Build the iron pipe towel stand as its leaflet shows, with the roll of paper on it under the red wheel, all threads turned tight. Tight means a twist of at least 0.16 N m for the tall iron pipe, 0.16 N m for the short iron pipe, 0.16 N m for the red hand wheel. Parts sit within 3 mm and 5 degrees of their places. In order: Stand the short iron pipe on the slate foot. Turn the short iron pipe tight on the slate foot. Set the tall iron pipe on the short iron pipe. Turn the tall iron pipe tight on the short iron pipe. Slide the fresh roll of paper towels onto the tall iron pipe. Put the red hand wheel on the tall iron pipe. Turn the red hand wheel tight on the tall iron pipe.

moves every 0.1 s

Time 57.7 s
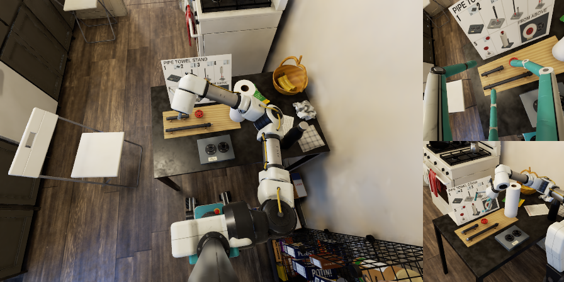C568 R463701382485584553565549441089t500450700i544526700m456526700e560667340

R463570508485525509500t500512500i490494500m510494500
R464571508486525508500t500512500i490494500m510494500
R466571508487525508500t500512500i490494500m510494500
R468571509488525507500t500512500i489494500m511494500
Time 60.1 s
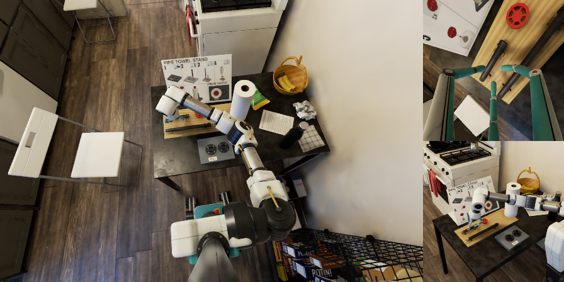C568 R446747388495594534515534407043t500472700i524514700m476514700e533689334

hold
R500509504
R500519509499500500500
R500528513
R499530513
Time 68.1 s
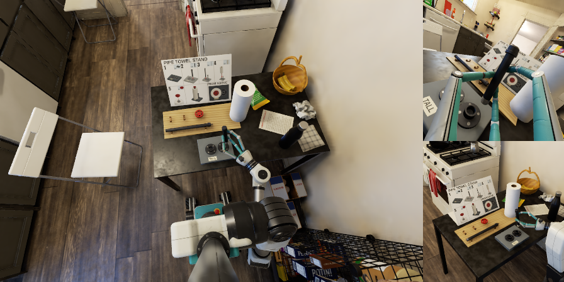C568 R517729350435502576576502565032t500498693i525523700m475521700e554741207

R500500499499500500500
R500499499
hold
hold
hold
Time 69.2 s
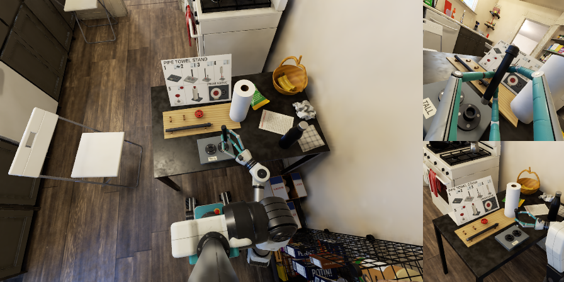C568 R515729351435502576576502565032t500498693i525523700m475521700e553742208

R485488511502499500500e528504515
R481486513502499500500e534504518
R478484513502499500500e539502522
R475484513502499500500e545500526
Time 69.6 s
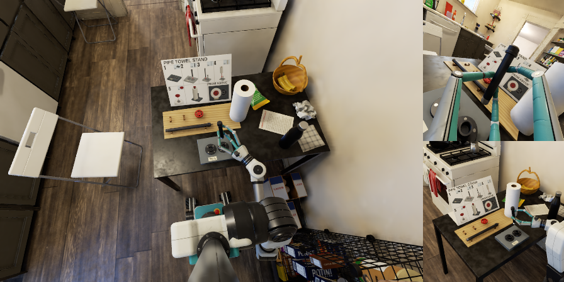C568 R509724355434501575575502566032t500498693i525523700m475521700e563743213

R473484511502498500500e549498529
R472486508e554495532
R472488505501498501500e557491535
R472491501501498501500e559486537
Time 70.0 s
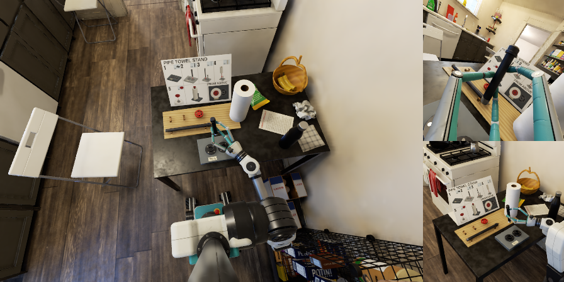C568 R500720358433499574574501567032t500498693i525523700m475521700e580742223

R474494497e560481539
R478499493501499500500e560476540
R484502489e560471540
R490506487e559466540
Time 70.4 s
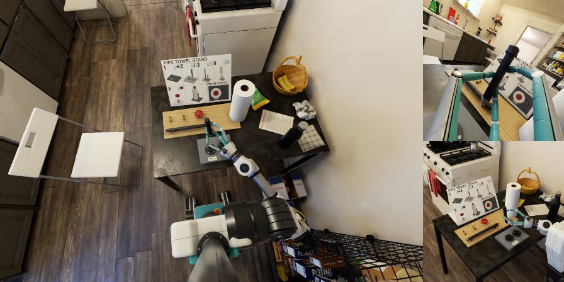C568 R494721357432499573573501568032t500498693i525523700m475521700e599735236

R497508484e558460540
R504511484e557455540
R511513483499500499500e553451538
R517512483499501499500e548449535
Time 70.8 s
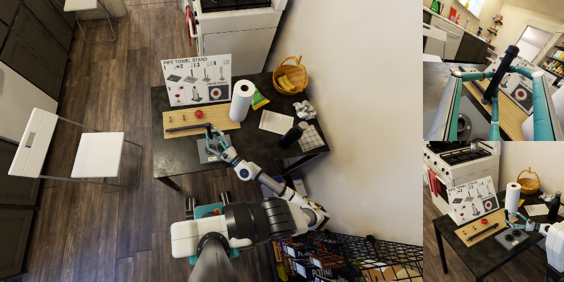C568 R495725351432499573573501568032t500498693i525523700m475521700e616723247

R522512484499502499500e543447531
R527511485e538447527
R530509487500503499500e532450523
R531508487e526453519
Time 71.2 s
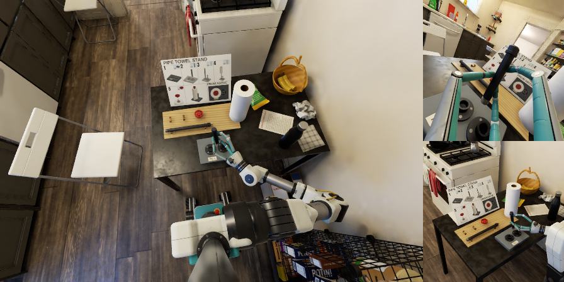C568 R504729347434500575575501566032t500498693i525523700m475521700e628707256

R530505489500503499500e522457515
R527503491501503500500e519462512
R523502492e514469510
R519501494501502500500e510475507
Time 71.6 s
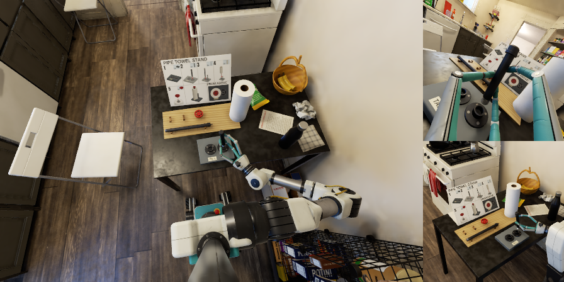C568 R513731344436500577577500564032t500498693i525523700m475521700e634694260

R514500496e508481504
R508499497500501499500e505487502
Re503493501
R500498498500501500500
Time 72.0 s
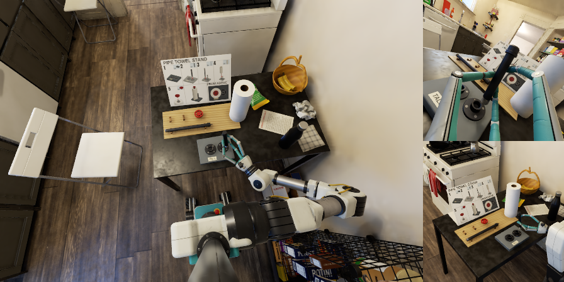C568 R516731344437500578578500563032t500498693i525523700m475521700e636690261

hold
hold
hold
R499494499
R498490499
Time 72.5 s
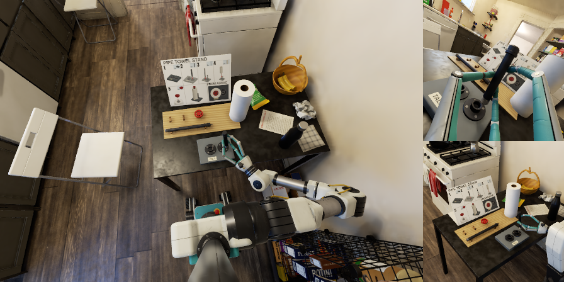C568 R516731344437500578578500563032t500498693i525523700m475521700e636690261

R496484501497500502500
R491482505494501506500
R479481513490502510500
R467482522487504513500
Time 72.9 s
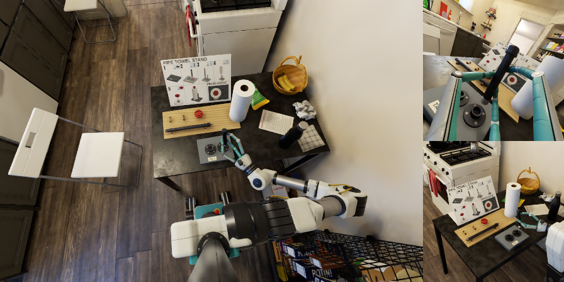C568 R514726345438501579578508562032t500498693i525523700m475521700e636690261

R453484532484506514500e466560508
R444486539482508515500e451572517
R437489543480509516500e436575531
R432492545478511516500e428562553
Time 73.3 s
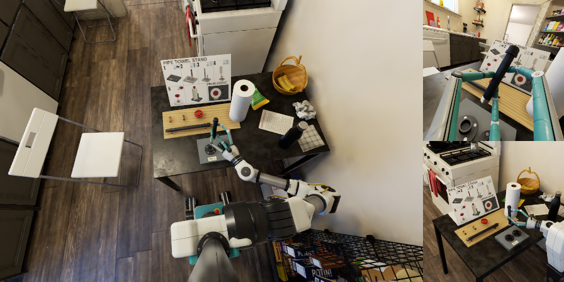C568 R499722358444506583579533551032t500498693i525523700m475521700e622713266

R429497546475513517500e422543574
R429500547472515517500e416528582
R432505545469517517500e412517578
R438506542467518517500e410511566
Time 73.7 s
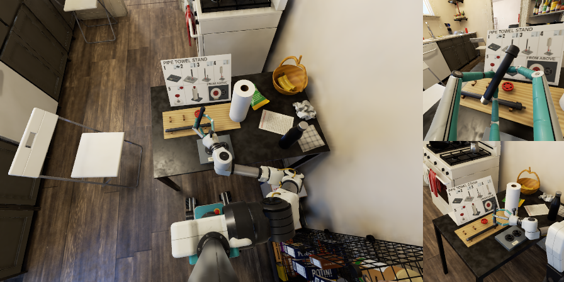C568 R478723374455521587576560525032t500499693i525523700m475521700e595726289

R446508536466520516500e411508551
R453510532465521516500
R459512528465521514500
R464514526465522513500
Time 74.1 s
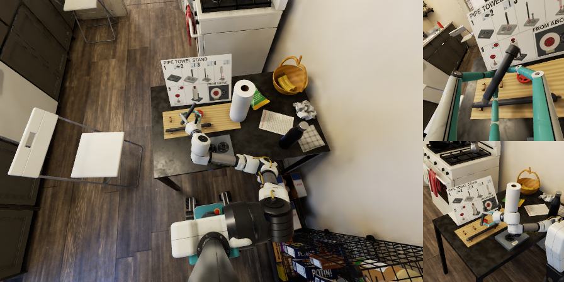C568 R463729386468547582563575482032t500499693i525523700m476521700e566728304

R466516525465523510500
R467518524465524508500
R466521524466525505500
R467523523468526502500
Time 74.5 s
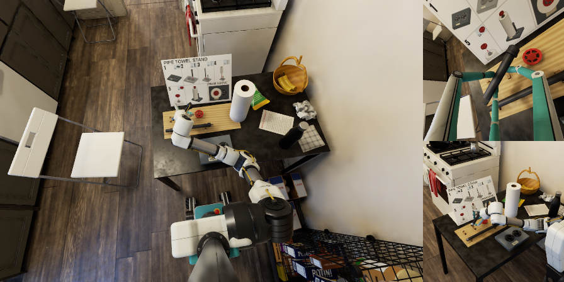C568 R453737393481574565545565439032t500499693i525523700m476521700e539724310

R469524520472525500500
R474525517476524498500
R480524512482521497500
R487521508487518497500
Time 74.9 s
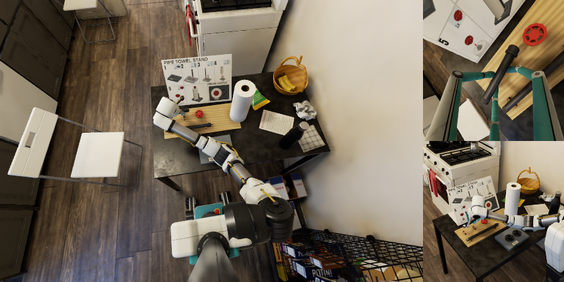C568 R446747399497590543524543413032t500498693i525523700m476521700e516711314

R492517503491513498500
R496512501494509498500
R498510500497505499500e492489504
R499510500e499494504
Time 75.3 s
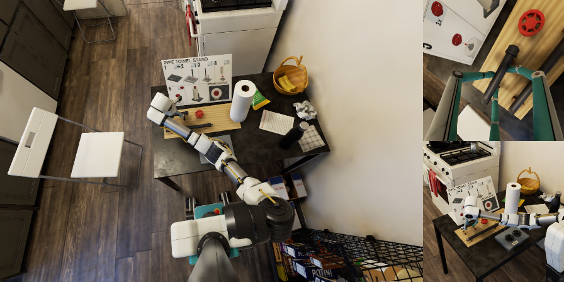C568 R444753399504594535514534407032t500498693i525523700m476521700e508705315

R500511499e503499503
R501510499
R500510498
R500510499
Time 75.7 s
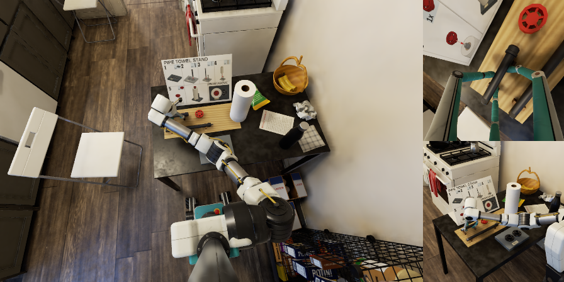C568 R444757399504594535513534407032t500498693i525523700m476521700e510705315

R500511499
R500510499
R500507498
hold
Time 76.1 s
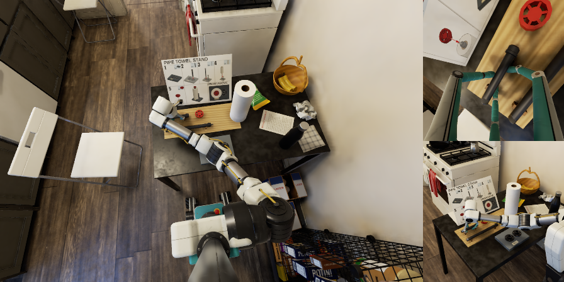C568 R444760399504594535513534407032t500498693i525523700m476520699e510706315

hold
Rt500513495
hold
Rt500514495m500495500
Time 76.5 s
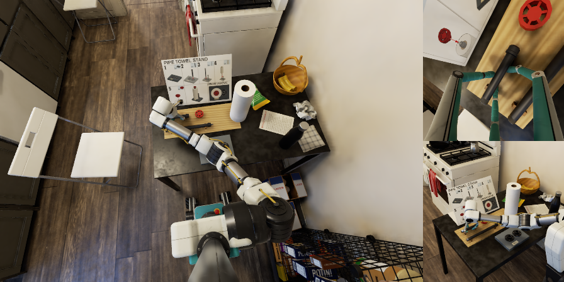C568 R444761399504594535513534407032t500499693i525523700m476520699e510706315

R499500499t500507497i499495499m500498500
Rt500500499i500499500m500499500
R499496498t500499500i501500500m499500500
R498490496t500498500i502500500m498501500
